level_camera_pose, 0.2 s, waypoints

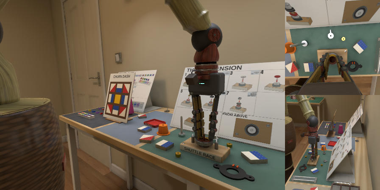R 184 190 486, -1 100 0, 71 1 -70, 24. Base. Camera 251, -1 13 99, 100 5 0
R546547372499600500571501430024 B500500500

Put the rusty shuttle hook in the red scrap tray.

R546548372499600500571501430000
